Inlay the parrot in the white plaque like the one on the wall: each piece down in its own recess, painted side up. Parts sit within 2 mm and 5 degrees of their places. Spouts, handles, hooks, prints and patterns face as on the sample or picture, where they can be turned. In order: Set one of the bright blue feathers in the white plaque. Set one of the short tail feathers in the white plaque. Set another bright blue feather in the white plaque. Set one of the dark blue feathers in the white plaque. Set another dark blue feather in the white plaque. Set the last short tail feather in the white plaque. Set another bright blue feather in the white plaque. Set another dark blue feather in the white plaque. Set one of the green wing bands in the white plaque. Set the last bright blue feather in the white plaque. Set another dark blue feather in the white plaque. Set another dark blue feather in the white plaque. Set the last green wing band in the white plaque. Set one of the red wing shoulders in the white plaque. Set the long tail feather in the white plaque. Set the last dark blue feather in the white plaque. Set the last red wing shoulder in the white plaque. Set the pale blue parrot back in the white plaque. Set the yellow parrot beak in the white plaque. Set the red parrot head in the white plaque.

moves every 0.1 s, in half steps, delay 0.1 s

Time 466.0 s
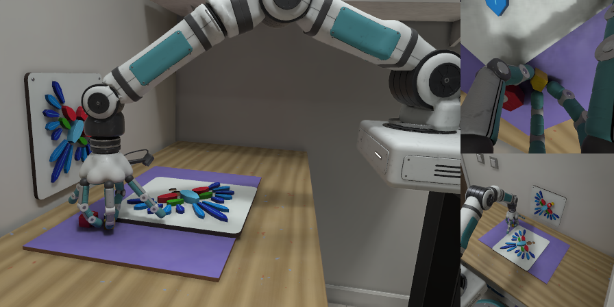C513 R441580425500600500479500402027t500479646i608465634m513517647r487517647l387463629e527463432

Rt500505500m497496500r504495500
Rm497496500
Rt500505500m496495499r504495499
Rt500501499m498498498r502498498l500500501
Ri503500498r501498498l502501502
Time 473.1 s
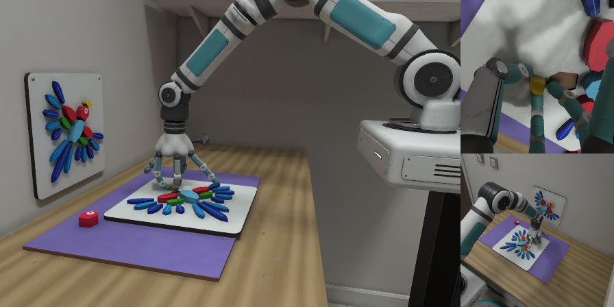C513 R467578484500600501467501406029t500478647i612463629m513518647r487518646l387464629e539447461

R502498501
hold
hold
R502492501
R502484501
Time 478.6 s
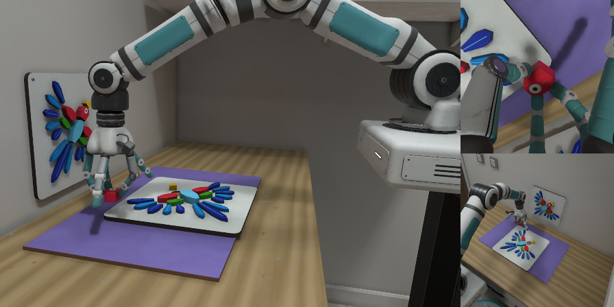C513 R440568442499600500403499524033t500476647i605466635m515520646r486520647l391465633e530456441

R573498585501456498500
R573498585501456498500
R573498585500458500500
R570504578500460500500
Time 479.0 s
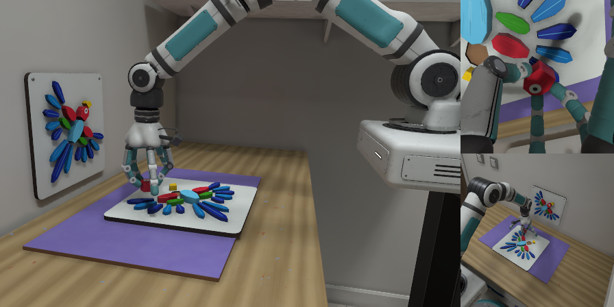C513 R456568461500600500400500490033t500476647i605465635m515520646r486520647l391465633e538445449

R560512570501464498500
R543520551501474498500
R528524530500484500500
R516524514500492500500
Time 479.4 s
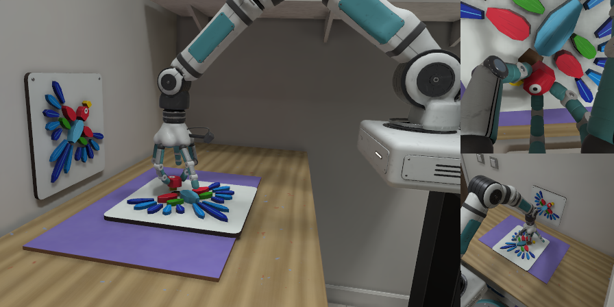C513 R469571475500600500406500465033t500476647i605465635m515520646r486520647l391465633e543440456

R506518505
hold
R502500501
R502498501
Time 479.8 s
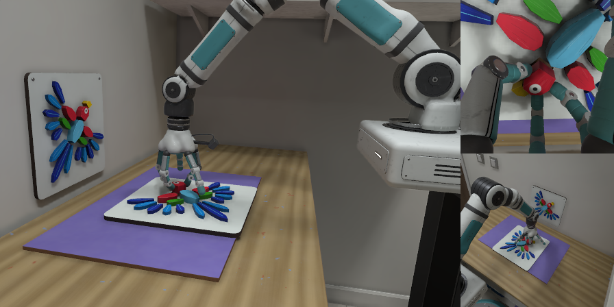C513 R471575477500600500408500462033t500476647i605465635m515520646r486520647l391465633e542442457

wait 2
R502502501
R502504501
R502506501
R502508501
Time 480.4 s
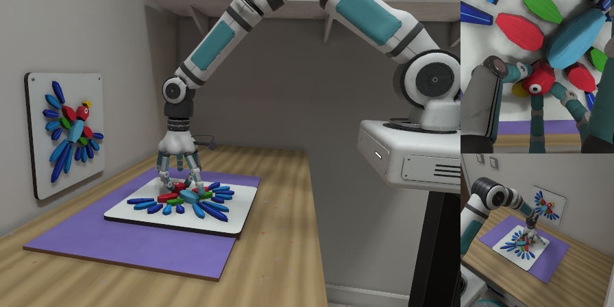C513 R471575477500600500408500462033t500476647i605465635m515520646r486520647l391465633e542442457

R502506501
R502504501t500502500m498499500
R502502501t500501500m499500500r500499500
Rt500499500m501500500r500501500
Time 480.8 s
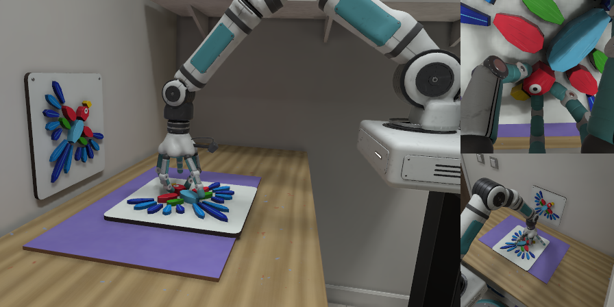C513 R471577477500600500408500462033t500476647i605465635m515520647r486520647l391465633e541443458

Rm501500500
Rm501501500r499501500
Rt500499500
hold
Ri501500499r499501500l499500499
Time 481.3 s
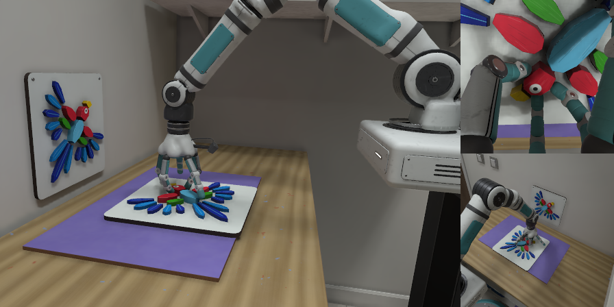C513 R471577477500600500408500462037t500474647i605465635m516521647r485521647l391465633e541443458

Ri504499497l498499498
Ri505499496l497499497
hold
Ri503499498
R502494501l496499496
R502488501i502499498
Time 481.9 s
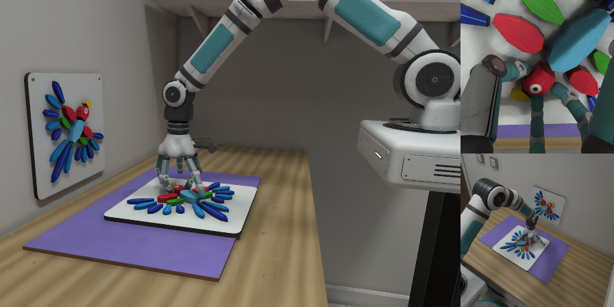C513 R471577477500600500408500462037t500474647i610464631m516521647r484522647l391465633e541443458

R504480500i502499499
R510472498t500499500l498499498
R519464498t500496500m502503500r498503500
R527460495t500492500m504506500r496506500
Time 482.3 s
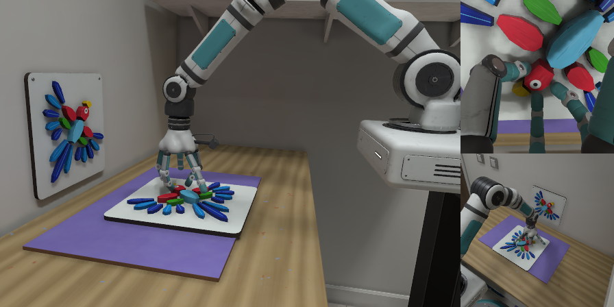C513 R471574477500600500408500462038t500474647i613463629m516521647r484522647l391465632e543441457

R534456494t500490500m506509500r494508500l496499496
R540454490t500489500m507510500r493509500
R543452489t500492500m506508500r494508500
R543452489l498499498
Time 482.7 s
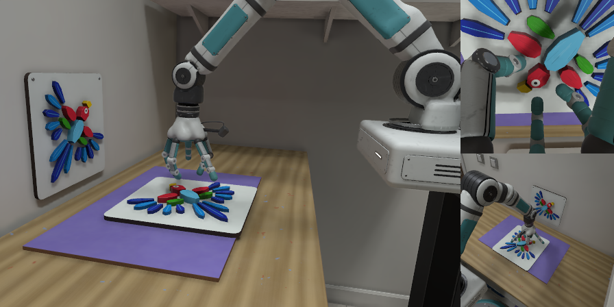C513 R478565475499600500408500462057t500463647i613463629m521529647r479529647l391465632e551433455

R544454492
R542458491
R537464491l496499496
R532470493
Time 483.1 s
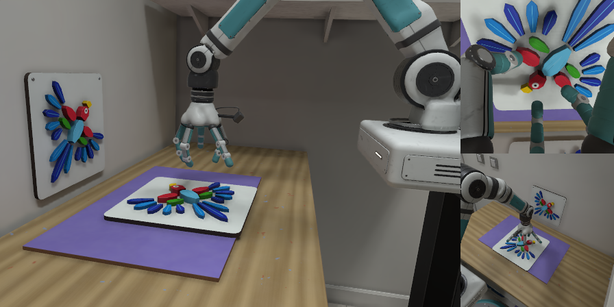C513 R487555472499600500408499462069t500458647i613463629m525534647r475534647l391465633e561424452

R524478496
R517486497
hold
R504496502
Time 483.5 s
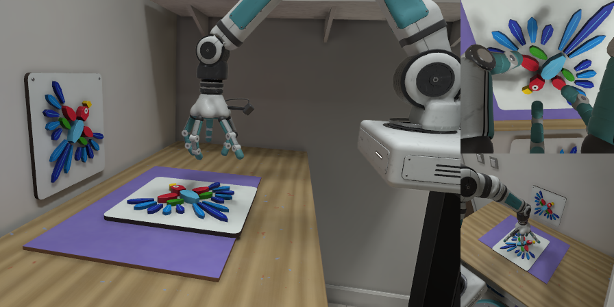C513 R492550471500600500408500462069t500458647i613463629m525534647r475534647l390465632e567421450

hold
R502498501
hold
hold
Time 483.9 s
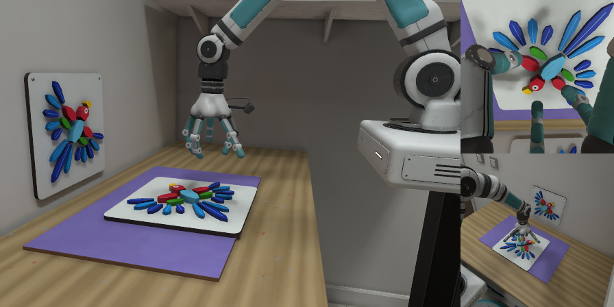C513 R492550471500600500408500462069t500458647i613463629m525534647r475534647l390465632e567421450

hold
hold
hold
hold
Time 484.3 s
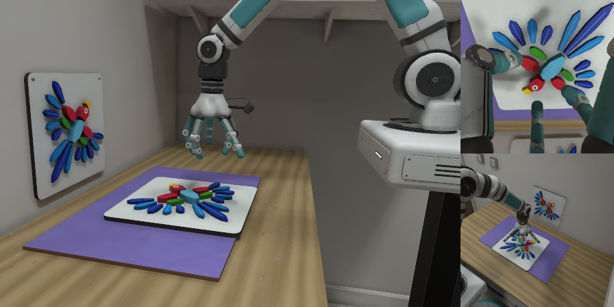C513 R492550471500600500408500462069t500458647i613463629m525534647r475534647l390465632e567421450

done
